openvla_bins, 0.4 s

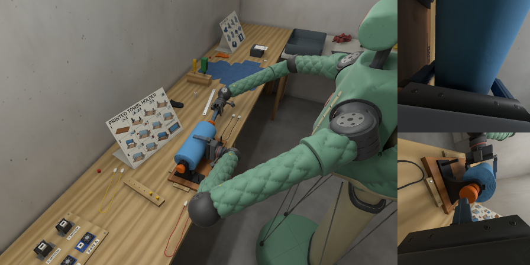R 85 -74 1565, -39 83 -41, -14 -49 -86, 0. L -18 67 1394, -92 -27 30, 0 -75 -66, 110. Base. Camera 1098, -1 -75 -67

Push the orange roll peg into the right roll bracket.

128 132 124 128 129 129 0 128 129 129 125 128 128 255 128 128 128
